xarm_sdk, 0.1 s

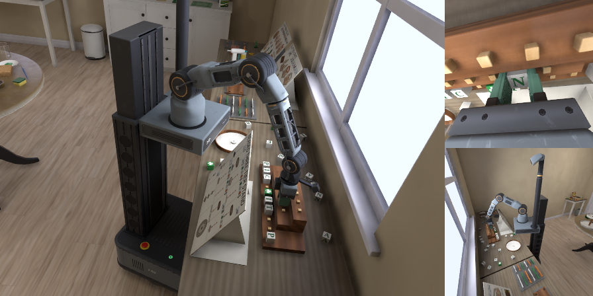R 529 -104 76, 0 1 -100, 31 -95 -1, 27. Base. Camera 568 -1042 959, -25 76 -60, 92 38 10
arm.set_servo_cartesian([528.7, -104.1, 76.4, -179.6, 0.0, 18.0])
arm.set_gripper_position(248)
base.move(0.0, 0.0, 0.0)

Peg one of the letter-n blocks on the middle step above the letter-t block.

arm.set_servo_cartesian([528.8, -104.1, 74.9, -179.6, 0.4, 18.0])
arm.set_gripper_position(175)
